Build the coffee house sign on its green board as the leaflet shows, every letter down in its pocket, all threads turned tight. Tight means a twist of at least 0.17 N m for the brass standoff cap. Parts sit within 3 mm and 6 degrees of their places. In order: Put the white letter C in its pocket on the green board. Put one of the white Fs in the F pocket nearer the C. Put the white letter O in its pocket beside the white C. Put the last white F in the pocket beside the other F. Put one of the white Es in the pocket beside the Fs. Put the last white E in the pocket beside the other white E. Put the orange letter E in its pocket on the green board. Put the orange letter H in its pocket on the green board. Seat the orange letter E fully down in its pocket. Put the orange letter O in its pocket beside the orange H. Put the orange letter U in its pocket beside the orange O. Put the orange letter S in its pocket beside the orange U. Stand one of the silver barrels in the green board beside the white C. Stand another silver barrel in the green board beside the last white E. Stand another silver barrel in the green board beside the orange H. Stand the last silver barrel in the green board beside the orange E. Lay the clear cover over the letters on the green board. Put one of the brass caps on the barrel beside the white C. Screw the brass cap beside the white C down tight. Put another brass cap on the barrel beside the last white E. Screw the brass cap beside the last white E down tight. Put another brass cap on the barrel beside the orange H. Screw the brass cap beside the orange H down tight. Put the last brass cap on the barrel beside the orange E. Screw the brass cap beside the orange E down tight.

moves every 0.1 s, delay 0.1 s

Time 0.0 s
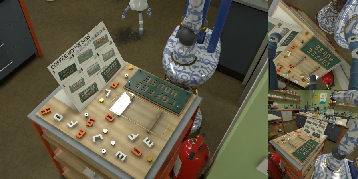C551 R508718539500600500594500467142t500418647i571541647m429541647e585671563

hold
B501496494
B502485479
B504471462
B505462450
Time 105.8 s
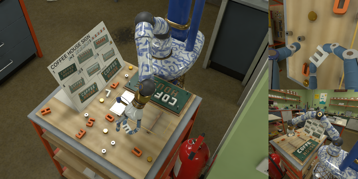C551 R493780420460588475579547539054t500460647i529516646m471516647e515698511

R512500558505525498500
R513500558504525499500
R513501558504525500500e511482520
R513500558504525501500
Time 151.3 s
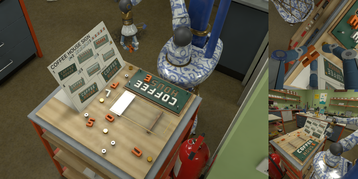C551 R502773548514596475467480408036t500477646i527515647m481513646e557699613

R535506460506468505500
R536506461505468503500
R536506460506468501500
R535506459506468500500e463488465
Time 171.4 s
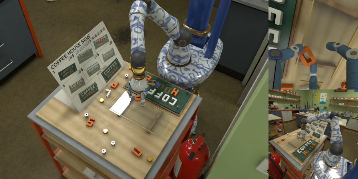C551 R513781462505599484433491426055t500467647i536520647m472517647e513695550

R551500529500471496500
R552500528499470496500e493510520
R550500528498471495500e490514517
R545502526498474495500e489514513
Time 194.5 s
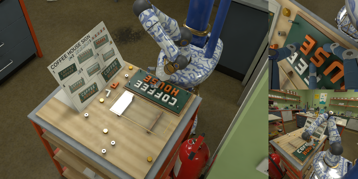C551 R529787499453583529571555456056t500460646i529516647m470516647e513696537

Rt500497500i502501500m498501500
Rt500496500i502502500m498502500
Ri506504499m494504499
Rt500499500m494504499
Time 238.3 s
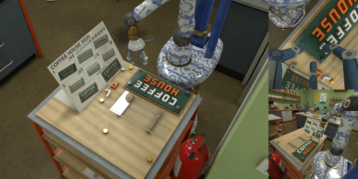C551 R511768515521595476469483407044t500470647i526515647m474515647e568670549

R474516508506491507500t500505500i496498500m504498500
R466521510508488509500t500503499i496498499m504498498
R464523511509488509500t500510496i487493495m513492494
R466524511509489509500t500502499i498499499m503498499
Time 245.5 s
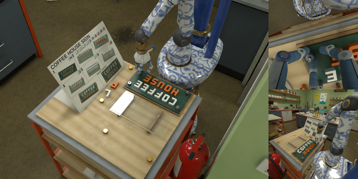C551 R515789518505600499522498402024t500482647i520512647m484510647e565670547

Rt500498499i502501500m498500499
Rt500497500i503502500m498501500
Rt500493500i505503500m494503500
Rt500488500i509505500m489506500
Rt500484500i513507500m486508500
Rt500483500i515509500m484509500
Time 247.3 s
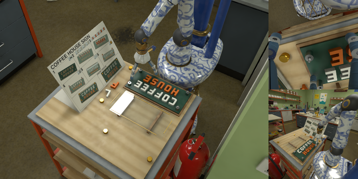C551 R515789518505600499522498402142t500418647i571541647m429541647e565670547

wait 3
R500499500
hold
R500499500
R500497500
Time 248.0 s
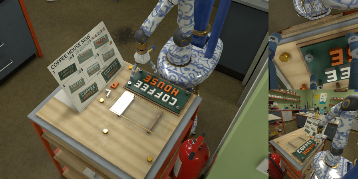C551 R515788518505600499522498402142t500418647i571541647m429541647e565670547

R500490500
R500484497
R501480485499501499500
R502480472499503498500
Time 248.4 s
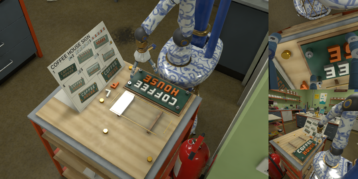C551 R515784517505600498522498402142t500418647i571541647m429541647e569670547

R503487458499504497500
R505495449498505496500
R505498445497505495500
R505498444496505495500
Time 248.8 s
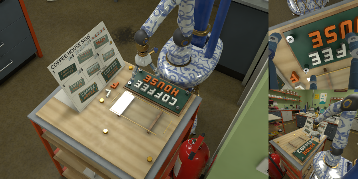C551 R517778500508600497516496401142t500418647i571541647m429541647e565671545

R505498443496505496500
R505499444497505496500e467510484
R505499445497505495500
R504498445497506495500
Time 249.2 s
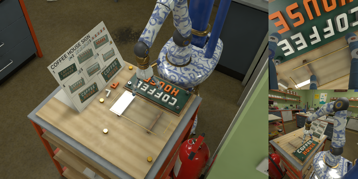C551 R520777476515599493508492401142t500418647i571541647m429541647e551674538

R505498444497506496500
R505499444497505496500
R504502450497504496500
R504505458497504496500
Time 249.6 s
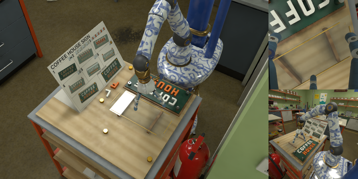C551 R523777452521597489499489401142t500418647i571541647m429541647e539681527

R502510474
R501514487498501499500
R500509496
R500503499499501500500
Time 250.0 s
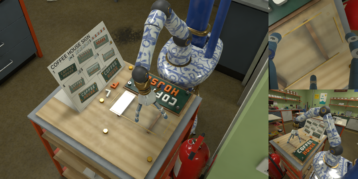C551 R524781439524596486495487401142t500418647i571541647m429541647e534687518

R500500500
hold
hold
Rt500495498i504502498m496502498
Rt500486492i512507492m488507492
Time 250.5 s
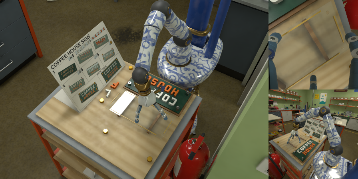C551 R524781439524596485494487401142t500418647i571541647m429541647e534687518

Rt500478485i520511486m481511486
Rt500478483i520512484m480511484
Ri514508488m486508488
Rt500494494
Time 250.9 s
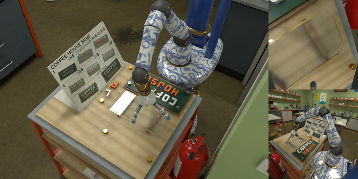C551 R524781439524596485494486401142t500397633i588551635m412551635e534687518

hold
hold
R498508500t500503502i499500501m502499502
R497517500i496498504m504498503
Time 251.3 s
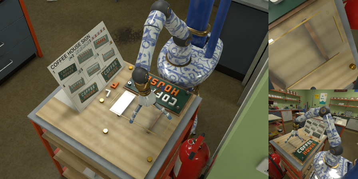C551 R524781439524596485494486401142t500391627i594554630m405555629e534687518

R498521500500500501500i499499501m502499501
R499520500t500503503i496497504m503498503
R500516500t500500501i501501498m499500499
R500511500t500499499i501501498
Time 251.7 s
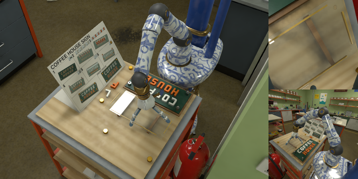C551 R523790439523596486494486401142t500394629i592553632m408553631e531690516

R500505500
hold
hold
Rt500503503i497498502m503499502
Rt500509508i492495506m508496506
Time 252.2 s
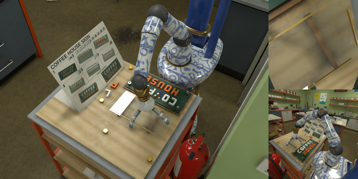C551 R523793439523596485494486401142t500393629i591553632m407553631e531691515

Rt500512510i489494508m511494508
Rt500512509i490494508m510494507
Rt500499499i490494508m497501498
Ri490494507
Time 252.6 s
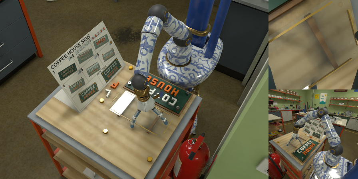C551 R523792439523596486494487401142t500400635i581547639m414551635e531691515

Rt500503502i499500500m499499499
Rt500515508i488493504m514491508
R500500500t500525512i472484507m528483514
Rt500532512i460477506m537477515
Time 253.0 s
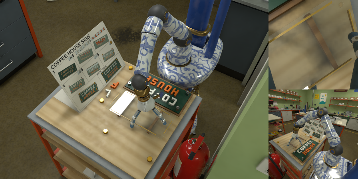C551 R523793439523596486494487401142t500401636i573543644m413551634e531691515

Ri468481503m534475514
Rt500533511i473485501m536468513
Ri479489501m534465513
Rt500531511i482491501m531464513
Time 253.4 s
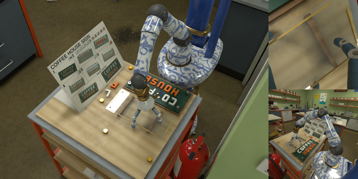C551 R523792439524596485494486401142t500407638i550529650m421555636e530691515

Rm530463513
Ri504502500m530462513
Ri507504499
R501505499500500502500i510505498
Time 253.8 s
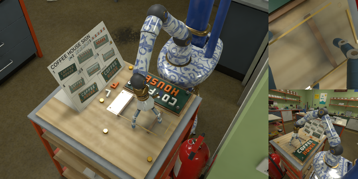C551 R523792439525596485494486401142t500406639i550529651m421555636e530691516

Ri509505498
Ri506503499
Ri498499501m529462513
hold
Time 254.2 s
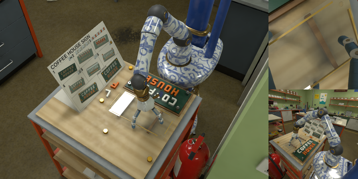C551 R523792439524596486494487401142t500405639i560535649m421555636e530691515

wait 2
Ri490495501
Ri486493501
Ri484491502
Ri481490501
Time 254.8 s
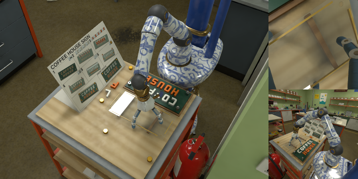C551 R523792439524596486494487401142t500406639i555532650m421555636e531691515

R501502500i482490501
R501500500i482490501
R500497499
R500494499
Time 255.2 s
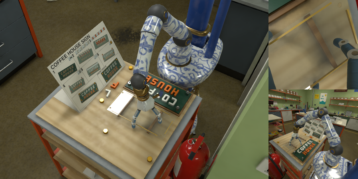C551 R523791439525596485494486401142t500405639i548528651m420555636e530691515

R501494500i509505499
R501496500i519510498
R500497500i517509499
Ri504502500
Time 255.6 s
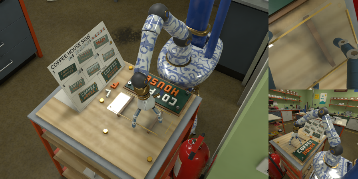C551 R524790439524596485494486401142t500405639i554531651m420555636e531690516

Ri497498500
hold
R499502501
R499504501501500501500
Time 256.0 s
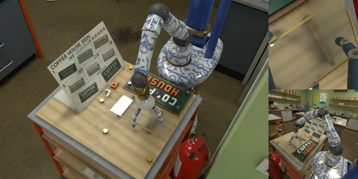C551 R523789439524596485494486401142t500406639i553531651m420555636e531690516

R499505501
R500505500
R500503500
Ri499500501
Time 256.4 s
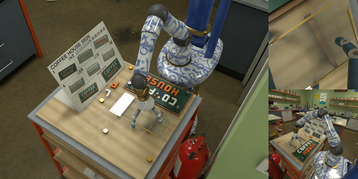C551 R523792439524596486494487401142t500406639i554531650m420555636e531691515

Ri498499501
R500501500500500501500i497499501
Ri496498501
Rt500527510m531471514
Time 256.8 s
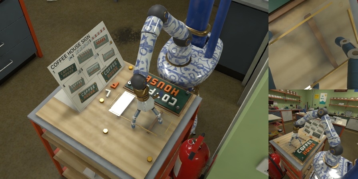C551 R523792439524596486494487401142t500406639i554531651m421555636e530691515

Rt500511505i498499500m511488508
R500500500t500499500i501500500m499500500
Rt500499500i501501500m498499499
Rt500499500i502502501m498499499
Rt500499499i503502500m498499499
Rt500497498i506504500m495500498
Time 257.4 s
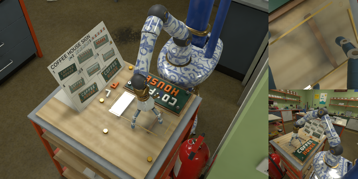C551 R523792439524596486494487401142t500403638i555532651m418557634e531691515

Rt500494495i523514490m488502494
Rt500493492i535520479m487502492
Rt500494493i530517480m492498496
Rt500497497i516509488
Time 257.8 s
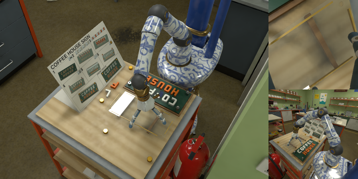C551 R523792439523596486494487401142t500396631i581547640m406559628e531691515

hold
Rt500501501m499499500
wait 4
R500499500m501499501
Rm502498502
R500499500m504498503
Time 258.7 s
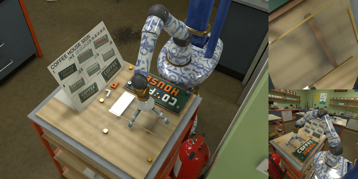C551 R523792439523596486494487401142t500395630i589552633m405555629e531691515

R500498500m503498502
R500490500
R500481500
R500477501
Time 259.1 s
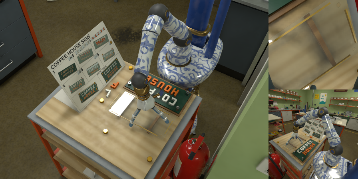C551 R523788439523596486494487401142t500395630i589552633m409553632e532690516

R500477500
R500485500
R500494500
hold
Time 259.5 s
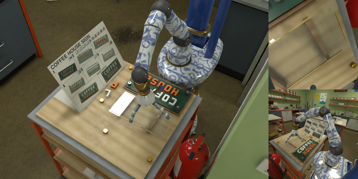C551 R523781439523596486494487401142t500395630i589552633m409553632e534687518

hold
R502509498499499500500t500498499i503502498m498501499
R504518496499498500500
R503522496499498500500
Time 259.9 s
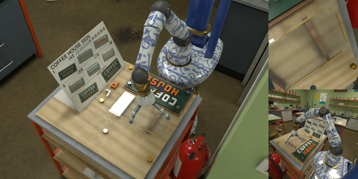C551 R524783438523596486495486401142t500394630i591553632m408553631e534688518

R502522498
R501518500499500500500i501500500
R500512500
R500506500
